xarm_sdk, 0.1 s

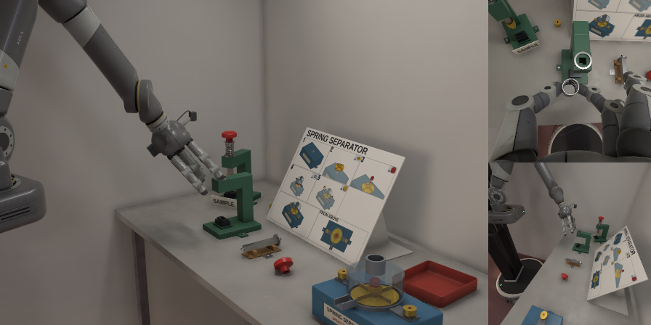R 624 -90 997, 48 -22 -85, -37 -93 3, 23, tips 0 -24 175, 30 102 173, 0 22 178, -30 102 173. Base. Camera -627 -1369 1528, 72 64 -27, 65 -76 -3
arm.set_servo_cartesian([623.7, -90.5, 997.0, 178.1, -32.1, -21.0])
arm.set_gripper_position(127)
arm.move_thumb(0.0, -24.3, 175.4)
arm.move_index(30.3, 102.1, 173.0)
arm.move_middle(0.0, 21.7, 178.0)
arm.move_ring(-30.3, 102.2, 173.4)
base.move(0.0, 0.0, 0.0)

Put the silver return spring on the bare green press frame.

arm.set_servo_cartesian([648.5, -116.0, 1018.7, 177.8, -31.1, -26.5])
arm.set_gripper_position(44)
arm.move_thumb(0.0, -17.5, 173.3)
arm.move_index(30.3, 97.2, 175.0)
arm.move_middle(0.0, 10.2, 174.3)
arm.move_ring(-30.3, 101.0, 174.0)
